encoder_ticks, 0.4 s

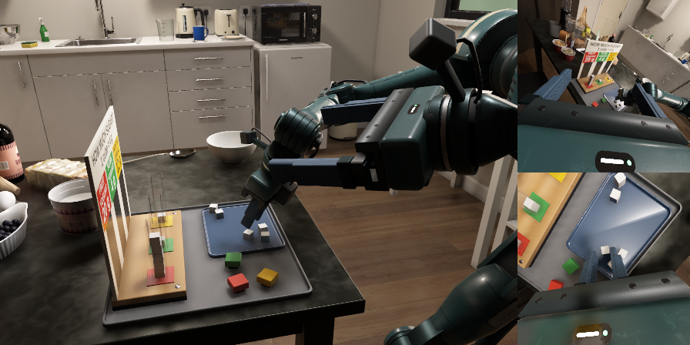R joints 65 32 -73 100 -136 100 96, 521 -173 61, 35 -26 -90, -59 -81 0, 23. L joints 35 35 -14 133 -128 66 25, 481 116 316, 74 -63 -22, -60 -78 20, 110. Torso joints 307. Base. Camera 572 501 454, -9 -91 -40, -99 10 -2
2783,2415,1220,3190,496,3189,3141,23,2442,2446,1889,3565,593,2802,2327,110,307,0,0,2048

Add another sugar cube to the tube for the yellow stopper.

2771,2412,1215,3175,484,3178,3151,23,2442,2446,1889,3564,593,2803,2327,110,307,0,0,2048
